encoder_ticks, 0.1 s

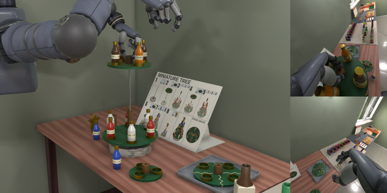R joints 106 73 -64 120 -104 103 -85, 477 -337 1333, 31 29 -90, 69 -72 0, 43, tips 14 18 124, 24 75 125, 6 76 126, -10 40 66, -22 39 60. L joints 61 31 -36 112 69 -93 35, 506 74 1185, -15 -25 -96, -86 52 0, 21, tips 15 -28 124, 25 -64 125, 6 -64 125, -10 -43 55, -22 -42 51. Torso joints 788. Base. Camera 34 -1324 1409, 35 90 -26, 93 -36 0
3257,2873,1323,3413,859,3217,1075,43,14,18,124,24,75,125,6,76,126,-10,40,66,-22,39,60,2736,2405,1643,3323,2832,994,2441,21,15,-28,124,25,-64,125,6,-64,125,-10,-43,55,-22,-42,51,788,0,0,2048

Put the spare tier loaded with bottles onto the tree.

3258,2874,1324,3415,860,3218,1076,43,15,18,124,24,75,125,6,76,125,-10,40,65,-22,39,60,2674,2422,1630,3343,2798,1039,2425,6,19,-54,115,22,-47,119,6,-55,122,-10,-43,56,-22,-42,51,788,0,0,2048
